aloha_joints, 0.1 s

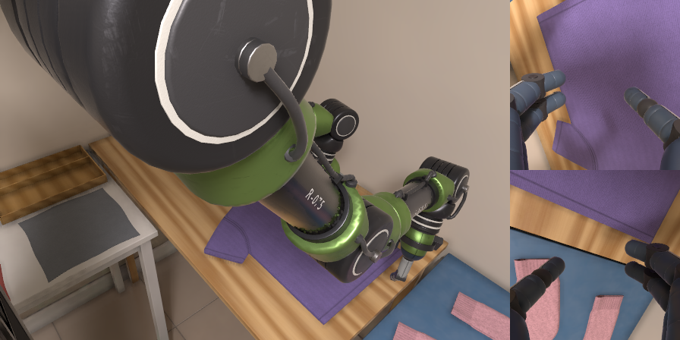R joints -1 30 51 -9 -105 -30, 620 -203 129, 18 19 -96, 85 47 25, 58, tips 0 -38 146, 12 37 147, -12 37 147. L joints -19 33 50 7 -102 -8, 620 -5 149, 27 -29 -92, -86 35 -36, 56, tips 0 37 146, 12 -36 147, -12 -36 147. Torso joints 816. Base. Camera -9 -394 819, 53 57 -63, 76 -65 5
[-0.330, 0.570, 0.873, 0.115, -1.779, -0.138, 0.45, 0.000, 0.037, 0.146, 0.012, -0.036, 0.147, -0.012, -0.036, 0.147, -0.017, 0.531, 0.885, -0.155, -1.833, -0.529, 0.46, 0.000, -0.038, 0.146, 0.012, 0.037, 0.147, -0.012, 0.037, 0.147, 0.816, 0.000, 0.000, 0.000]

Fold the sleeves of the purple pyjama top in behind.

[-0.283, 0.472, 1.006, 0.038, -1.697, -0.394, 0.35, 0.000, 0.032, 0.145, 0.012, -0.032, 0.146, -0.012, -0.032, 0.146, -0.029, 0.467, 0.988, -0.212, -1.760, -0.731, 0.37, 0.000, -0.034, 0.145, 0.012, 0.034, 0.146, -0.012, 0.034, 0.146, 0.816, 0.000, 0.000, 0.000]
